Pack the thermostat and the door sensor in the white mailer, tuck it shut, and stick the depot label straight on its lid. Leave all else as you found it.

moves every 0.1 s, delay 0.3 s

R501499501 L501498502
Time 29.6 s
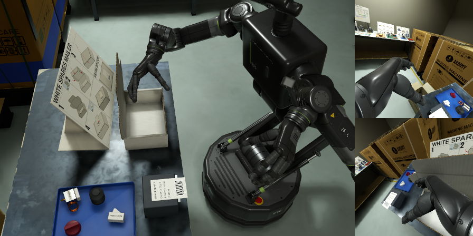C549 R477713464534551421406510466096t515488623i521606624m504606625r487607622l472604602e494738571 L545682375420559487497518598096t515512623i521394624m504394625r487393622l472396602e636709378

hold
Li501500500r500511501l500502501
R500499502 L500499501i502500500m501500500r500542494l502524507
Lm502500500r502564467l506554496
Li502500500r503553448l507562468
Lr502524454l504539454
Lr501504475l502513462
Ll500499484
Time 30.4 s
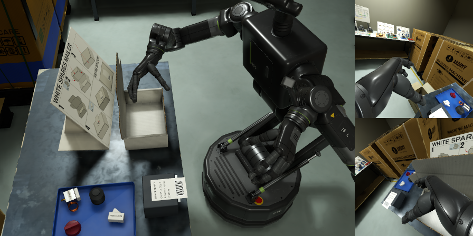C549 R477713464534551421406510466096t515488623i521606624m504606625r487607622l472604602e494738571 L545682375420559487497518598096t515512623i523395624m505394625r488435615l474421609e636709378

Lr500500498l501500495
Lr500500498
Ri501500500r500489501l500498501 Ll500500498
Ri502500500m501500500r500458494l502476507 Ll500500499
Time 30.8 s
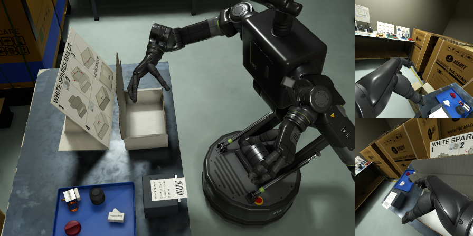C549 R477714464534551421406510466096t515488623i521606624m504606625r487607622l472604602e494738571 L545682375420559487497518598096t515512623i524395624m506394625r490460568l478461562e636709378

Rm502500500r502436467l506446496
Rm502500500r503448447l507438468
Ri501500500r502476454l504461454
Rr501496475l502487462
Rr500500493l500501484
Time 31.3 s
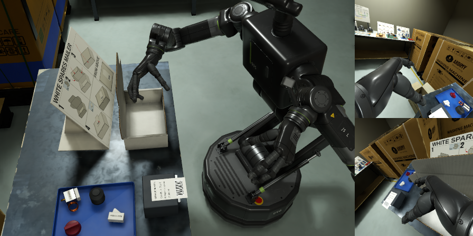C549 R477714464534551421406510466096t515488623i523605624m505606625r488565615l474579609e494738571 L545682375420559487497518598096t515512623i524395624m506394625r490460566l478461560e636709378

Rl501500495 Li500502500
R504498507r500500498 L498501495501500500500t500494501i500509501m500506500
R510498517i500498501l501500498 L494506485502501499500t500489501i500514501m500512500
R514499527t500506501i500491501m500494500 L489511474504501499500t500489501i500514501m500512500
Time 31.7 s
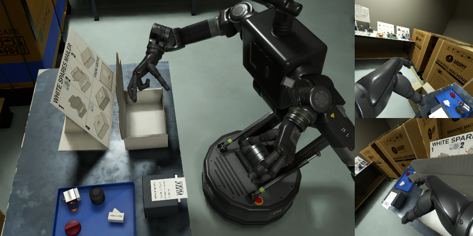C549 R477714464534551421406510466096t515488623i524605624m506606625r490540568l478539562e494738571 L545682375420559487497518598096t515512623i524395624m506394625r490460566l478461560e636709378

R515500535t500511501i500486501m500488500l500500499 L485516466506501498500t500488500i500512500m500512500
R512501543503499502500t500511501i500488500m500488500 L480520463507502497500t500487500i500504500m500512500
R507503548506498504500t500512500i500490499m500488500 L477523466506503497500t500494500i500504500m500505500
R501504550508498505500t500513500i500489500m500488500 L473527470504504496500t500494500i500503500m500505500
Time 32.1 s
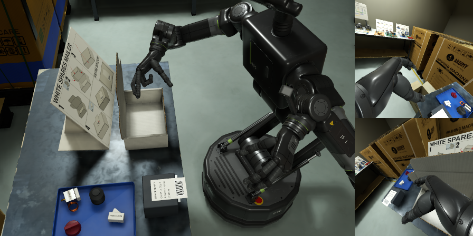C549 R480713470534551421406510466096t515489623i524602625m506605625r490540566l479539560e495738577 L543684368421560490498515599081t515503624i524408626m506404625r490460566l478461560e635713378

R498505550508497506500t500513500i500488500m500488500 L470529476503505495500t500493500i500504500l500500499
R497505546508497505500t500513500i500487500m500488500e522485540 L471528481503505495500t501477497i499511499m500511498r500499498l501500498e513429502
R497504540507498504500t500511500i500488500m500488500e520486533 L474524486502505495500t500494500i500503500m500504500r500499500l500500499e505414507
R497504537507498504500t500510500i500495500m500488500e520485530 L474522491501505495500t500505500i500498500m500499500e487427507
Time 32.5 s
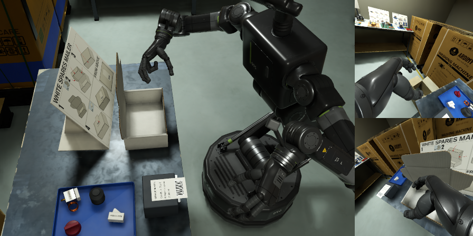C549 R483715489532558425406508466069t515504624i524586625m506589625r490540566l479539560e502734596 L533695353424565499503506600063t515493624i524415626m506413625r490460566l478461560e635711378

R496505540507498505500t500509500i500495500m500495500 L468525495501507494500r500500501l500500501e469447504
R496505544508498505500t500502500m500495500 L462527498500509494500e457459502
R496506545508498505500t500503500e534475533 L460528503499509493500
R497505543508498505500t500507499i500496500m500495499e528495520 L461526507499509493500
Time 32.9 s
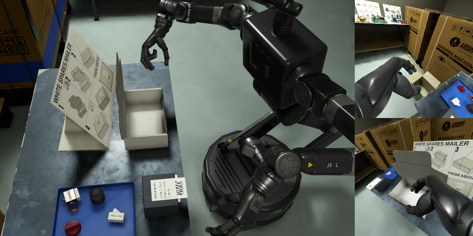C549 R481718507530568433407504463040t515519624i524572625m506574625r490540566l479539560e511728612 L521707346430571507512502599047t515482624i524420625m506419625r490459566l478461559e636681380

R498504538507498505500t500502500i500499500m500499500e520512508 L459524510498510493500
R498504531506499504500t501510498i500495499m500495498r500501499l500500499 L457524513495511492500
R498502521504499502500t500498500i500501500m500501500r500501500l501500500 L456522518494513491500
R500501510i500502500 L457521521494513491500
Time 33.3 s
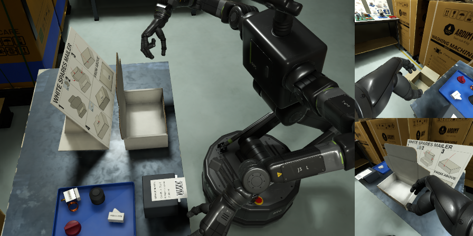C549 R479721526525578442408501461030t515524624i524569625m506569625r490540566l479539560e524720625 L505720346439578516525500597058t515489624i524417625m506416625r490460566l479461560e616666380

Rr500500501 L459518523493513491500
L461515524493513492500
L463512525492513492500e460514509
L465510526490512492500e464515510
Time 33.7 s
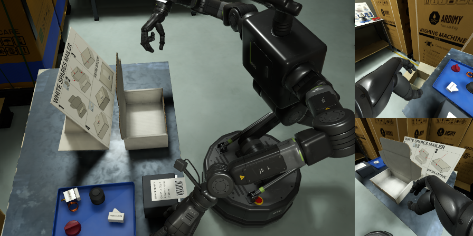C549 R478722536523582447408500460026t515527624i524568625m506568625r490541566l479539559e528725626 L487730353453586520542502591058t515489624i524417625m506416625r490460566l479461560e593664383

L467509526490512492500e465515512
L467507527490513493500e467519511
Re500499500 L472506524491511494500e474528506
L477504519493509495500e482535501
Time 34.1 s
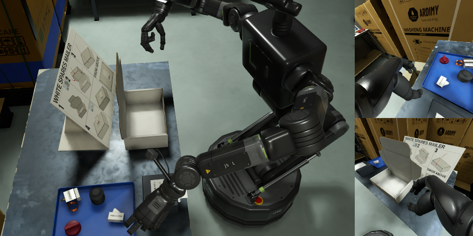C549 R478722536523582447408500460029t515525624i524569625m506569625r490540566l479539560e528725626 L471737363469594516559506581058t515489624i524417625m506416625r490460566l479461560e575669387

L488503509496505497500e489528499
Le495513499
L501498501
hold
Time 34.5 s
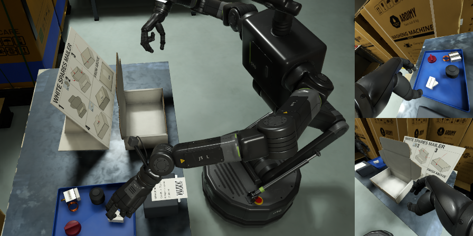C549 R478722536523582447408500460029t515525624i524569625m506569625r490540566l479539560e528725626 L459740373481598508572508568058t515490624i524417625m506416625r490460566l479461560e564680390

hold
hold
hold
L502498499
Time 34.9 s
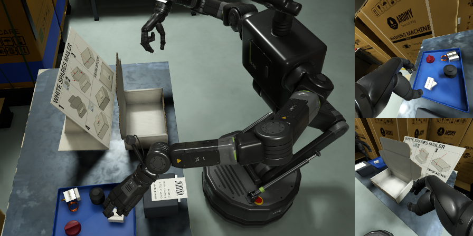C549 R478722536523582447408500460029t515525624i524569625m506569625r490540566l479539560e528725626 L457740373482598507573509567058t515490624i524417625m506416625r490460566l479461560e563683389

R502498500
hold
hold
L502498500
L511494500
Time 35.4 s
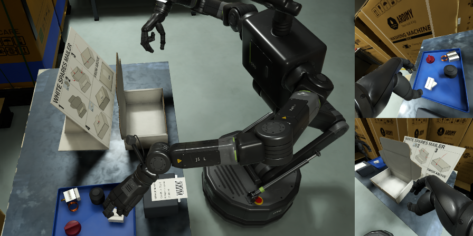C549 R478722536523582447408500460029t515525624i524569625m506569625r490540566l479539560e528725626 L458740373482598507573509567058t515490624i524417625m506416625r490460566l479461560e564683389

L522489500
L534484499
L542481499
L545481498
L546483498
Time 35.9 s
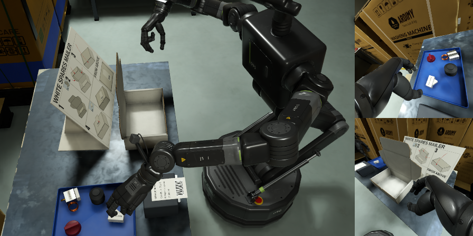C549 R478722536523582447408500460029t515525624i524569625m506569625r490540566l479539560e528725626 L462738373481598507573509567058t515490624i524417625m506416625r490460566l479461560e568681387

L548485498500500499500e545490489
L550487498e547495490
L551487498e550504490
L551489498
